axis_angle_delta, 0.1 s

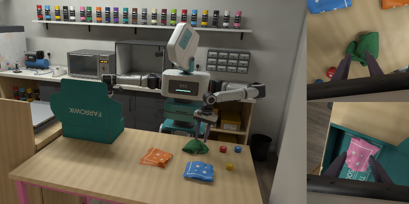R 395 -441 131, -1 0 -100, 98 21 -1, 69. L 413 165 88, -2 -8 -100, -24 -97 8, 43. Base. Camera 1768 224 747, -92 -24 -32, -27 96 4

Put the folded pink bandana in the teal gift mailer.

right position: 0.2 -0.9 -0.3; rotation: 0.00 0.00 1.00 7.5; gripper: 6.6
left position: 0.0 0.0 0.0
base: 0.0 0.0 0.0
